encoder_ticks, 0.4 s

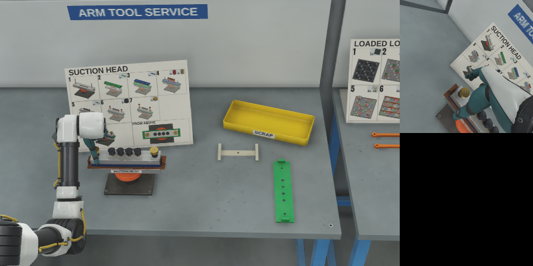R joints 33 7 98 19 -95 -14, 568 -236 154, 0 0 -100, 94 33 0, 92, tips 15 -8 124, 24 99 126, 6 101 126, -10 41 64, -21 39 56. Torso joints 404. Base. Camera -596 -681 1379, 71 6 -70, 4 -100 -5
2425,2131,3163,2261,969,1893,92,15,-8,124,24,99,126,6,101,126,-10,41,64,-21,39,56,404,0,0,2048

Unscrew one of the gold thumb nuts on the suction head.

2451,2116,3116,2247,988,1882,94,15,-8,124,24,101,125,6,101,125,-10,41,66,-21,39,59,404,0,0,2048
